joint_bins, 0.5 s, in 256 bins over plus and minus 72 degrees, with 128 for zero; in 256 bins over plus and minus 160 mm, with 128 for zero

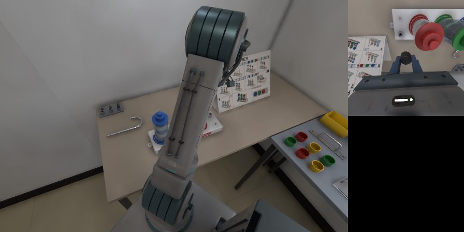R joints 80 26 3 100 10 47 -59, 210 -516 1083, 18 -9 -98, 42 91 -1, 28. Torso joints 601. Base. Head -52 49. Camera -29 88 1609, 40 -52 -75, -79 -61 0

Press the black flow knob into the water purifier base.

143 130 130 138 131 121 98 0 128 128 128 128 128 128
